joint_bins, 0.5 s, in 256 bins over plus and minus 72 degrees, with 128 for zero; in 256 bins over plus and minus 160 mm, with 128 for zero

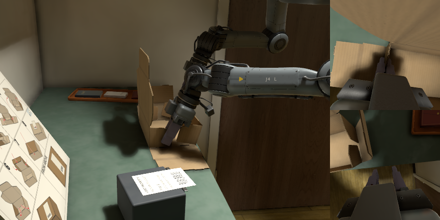R joints -19 20 -6 120 -43 -69 57, 369 -217 880, 39 6 -92, 6 -100 -4, 40. L joints 11 20 -43 93 -9 -69 58, 489 111 829, 44 2 -90, 5 -100 1, 7. Torso joints 537. Base. Camera 624 1017 1242, -13 -93 -33, -99 13 2

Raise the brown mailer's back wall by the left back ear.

153 118 145 104 107 140 128 109 128 128 128 128 128 128 128 15 128 128 128 128
